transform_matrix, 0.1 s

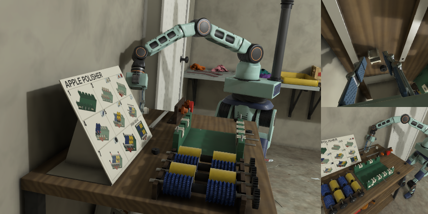R 699 -308 41, 40 21 -89, -45 89 1, 50. Base. Camera 1805 445 400, -85 -47 -23, -50 86 7
matrix: -0.799 -0.447 0.403 0.699 -0.396 0.895 0.207 -0.308 -0.453 0.005 -0.892 0.041; gripper: 0.050
base: 0.000 0.000 0.000

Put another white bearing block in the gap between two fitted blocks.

matrix: -0.798 -0.446 0.406 0.703 -0.396 0.895 0.204 -0.305 -0.455 0.002 -0.891 0.030
